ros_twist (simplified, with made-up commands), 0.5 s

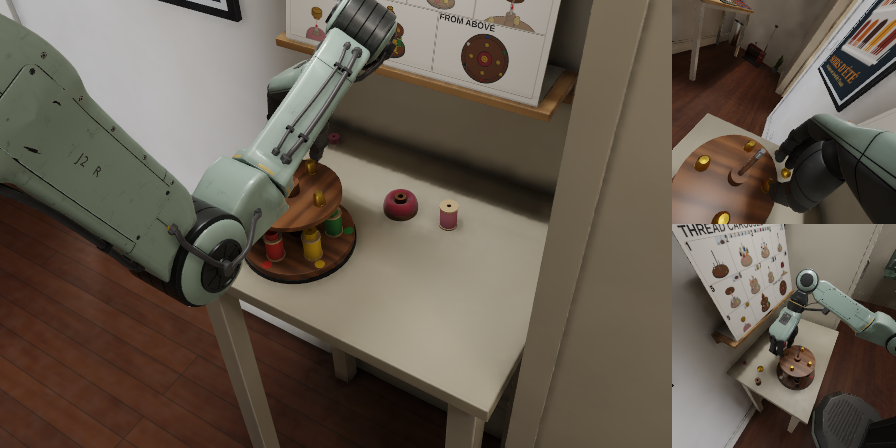R 531 227 156, 0 0 -100, 0 100 0, 31, tips 19 31 149, 31 81 150, 8 81 150, -13 48 79. Camera 41 -454 800, 44 56 -70, 73 -67 -8

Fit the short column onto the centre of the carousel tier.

twist: {linear: {x: 0.009, y: 0.179, z: -0.058}, angular: {x: 0.01, y: 0.01, z: -0.36}}
gripper: {position: 0.038}
thumb: {thumb_x: 0.000, thumb_y: 0.000, thumb_z: 0.000}
index: {index_x: 0.000, index_y: 0.000, index_z: 0.000}
middle: {middle_x: 0.000, middle_y: 0.000, middle_z: 0.000}
ring: {ring_x: 0.000, ring_y: 0.000, ring_z: 0.000}
